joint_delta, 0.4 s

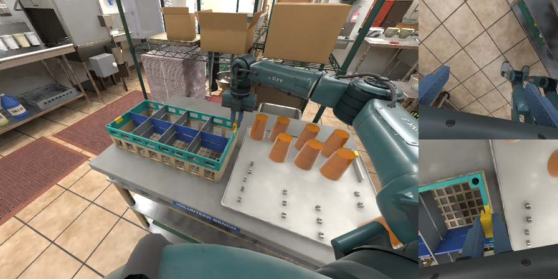R joints 88 42 -87 75 -92 92 73, 555 -276 152, 0 0 -100, -64 -77 0, 13. L joints 109 83 -91 106 -82 107 -155, 375 433 257, 0 0 -100, 0 -100 0, 110. Torso joints 433. Base. Head -18 42. Camera 109 -25 517, 71 -23 -67, -30 -95 0

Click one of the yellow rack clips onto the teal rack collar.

R483497496493496485501487
